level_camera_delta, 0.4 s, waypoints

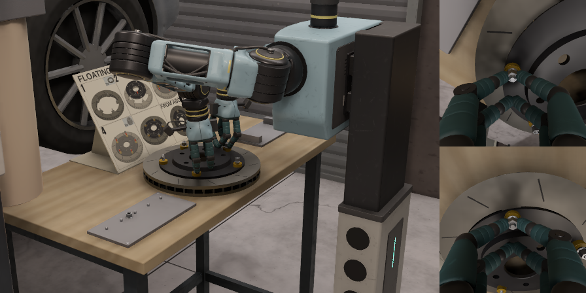R 8 633 1748, -8 99 -7, 62 0 -78, 6, tips 18 -11 130, 19 11 131, -19 6 128, -19 -4 128. L -43 633 1575, 10 99 1, -15 0 99, 6, tips 20 11 130, 19 -12 131, -19 -5 128, -19 5 128. Base. Camera 1546, 0 35 94, 100 0 0

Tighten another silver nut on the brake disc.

R497499514500601500494t500523487i500463475m500472480r500527480 L501499497500523501494t498480490i500529483m500521487r500480488 B500500500
